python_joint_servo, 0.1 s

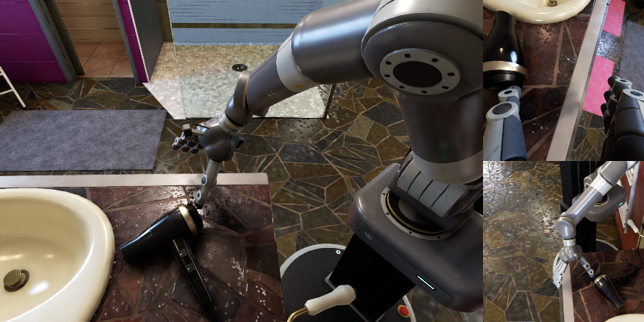R joints 4 35 -72 131 79 56 -46, 352 -457 81, 47 -29 -83, -36 -92 12, 152, tips 0 -93 176, 30 90 178, 0 90 178, -30 90 178. Torso joints 744. Camera 574 10 652, -44 -53 -72, -78 63 2
arm.servo_j([0.062, 0.606, -1.254, 2.288, 1.377, 0.982, -0.803])
arm.gripper.move(0.152)
arm.move_thumb(0.000, -0.093, 0.176)
arm.move_index(0.030, 0.090, 0.178)
arm.move_middle(0.000, 0.090, 0.178)
arm.move_ring(-0.030, 0.090, 0.178)
torso.move(0.744)

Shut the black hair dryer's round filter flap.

arm.servo_j([0.048, 0.599, -1.265, 2.293, 1.377, 0.974, -0.794])
arm.move_thumb(0.000, -0.092, 0.176)
